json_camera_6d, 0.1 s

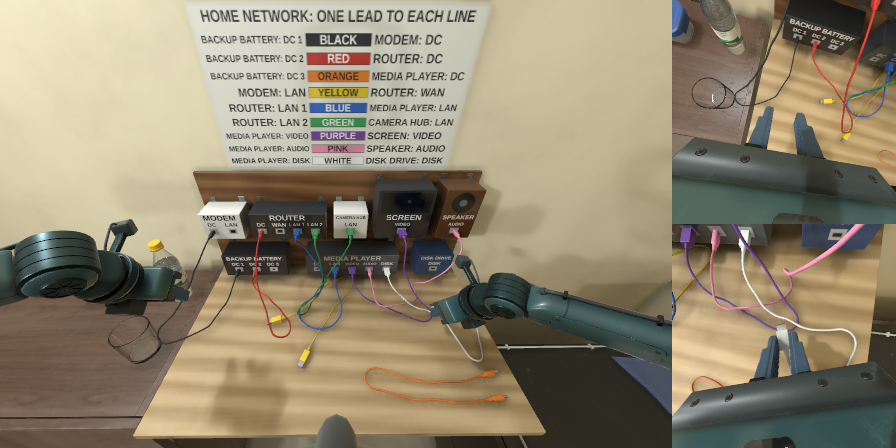R 258 215 585, -17 45 88, 94 -19 28, 15. L -318 139 456, 0 45 89, 100 -1 1, 30. Base. Head 0 34. Camera 590, 0 -83 -56
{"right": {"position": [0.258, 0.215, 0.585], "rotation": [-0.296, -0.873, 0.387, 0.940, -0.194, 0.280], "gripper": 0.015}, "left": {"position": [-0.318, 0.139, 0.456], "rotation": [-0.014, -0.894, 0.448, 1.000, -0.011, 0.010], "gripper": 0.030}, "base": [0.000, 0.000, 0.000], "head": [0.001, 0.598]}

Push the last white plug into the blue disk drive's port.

{"right": {"position": [0.287, 0.197, 0.614], "rotation": [-0.165, -0.894, 0.417, 0.982, -0.109, 0.155], "gripper": 0.000}, "left": {"position": [-0.318, 0.139, 0.456], "rotation": [-0.014, -0.894, 0.448, 1.000, -0.011, 0.010], "gripper": 0.030}, "base": [0.000, 0.000, 0.000], "head": [0.001, 0.597]}
